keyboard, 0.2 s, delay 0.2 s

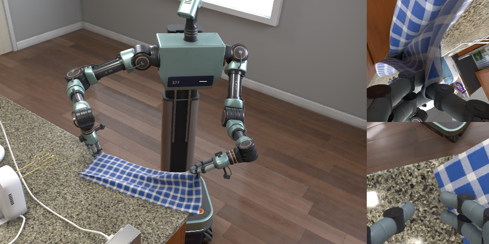R -357 1102 1354, 0 96 28, 72 19 -67, 28, tips 0 -23 146, 12 21 147, -12 22 147. L 105 1041 1169, -91 38 -15, -3 -43 -90, 0, tips 0 4 146, 12 -6 148, -12 -2 146. Camera 2061, 3 56 83, 100 -6 0

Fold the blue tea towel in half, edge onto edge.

R> d5 f2 k2 e7 j4
